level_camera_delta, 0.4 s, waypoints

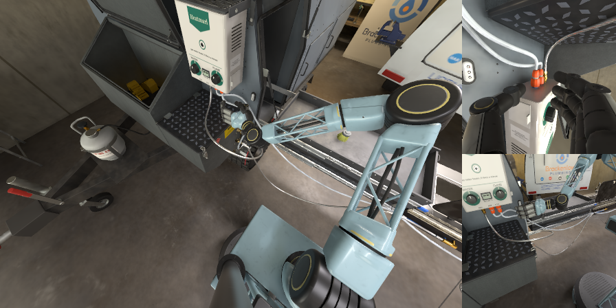R 2 597 663, -42 15 89, -91 -1 -43, 51, tips 0 -38 176, 30 36 178, 0 36 178, -30 36 178. Base. Camera 1854, 0 86 51, 100 0 0

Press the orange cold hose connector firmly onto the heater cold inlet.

R501499487498504498501t500500500i500501500m500501501r500500500 B500500500
